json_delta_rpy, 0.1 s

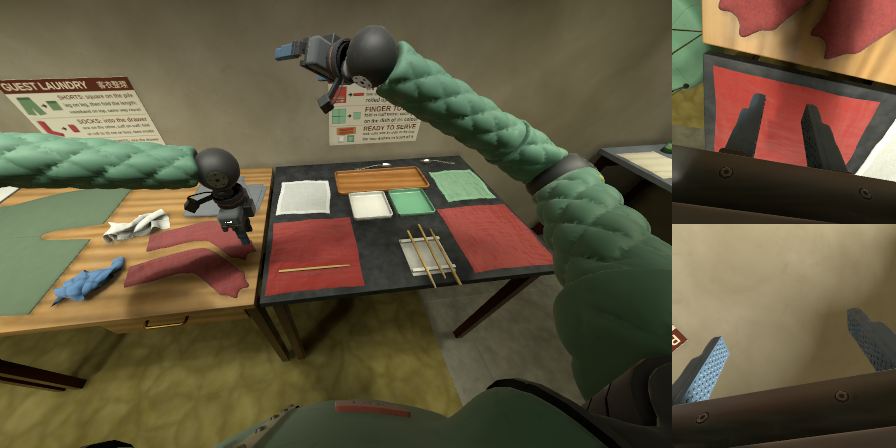R 776 -8 1308, 79 58 -20, -45 77 45, 110. L 581 188 961, 1 -1 -100, 100 -1 1, 35. Base. Head -7 46. Camera 144 -9 1432, 68 -9 -72, -12 -99 0

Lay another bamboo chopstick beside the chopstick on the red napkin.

{"right": {"position": {"x": -5.7, "y": -17.6, "z": -30.3}, "rotation": {"roll": -3.3, "pitch": 4.0, "yaw": -1.0}}, "left": {"position": {"x": 0.0, "y": -0.3, "z": 0.1}}}
